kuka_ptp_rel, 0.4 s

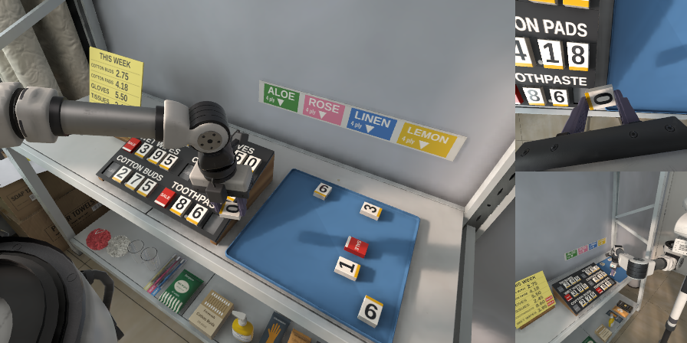R joints -83 103 95 131 89 70 -65, 618 101 96, 16 -5 -99, 27 -96 9, 45. Torso joints 576. Base. Camera 277 -149 567, 66 36 -66, 50 -87 2

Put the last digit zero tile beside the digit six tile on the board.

PTP_REL {A1 -7.36, A2 -1.84, A3 0.34, A4 3.35, A5 3.66, A6 -2.68, A7 -33.83}
GRIP(38.9)
